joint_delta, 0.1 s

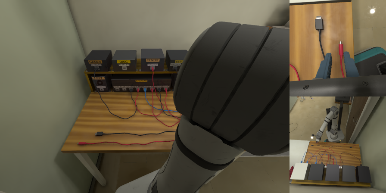R joints 63 -6 139 -28 34 67, 167 -340 858, -11 -36 -93, -95 31 0, 24. Torso joints 319. Base. Head -21 41. Camera 2 119 1359, 70 -27 -66, -36 -93 0

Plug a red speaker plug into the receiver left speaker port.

R503501517482490535500
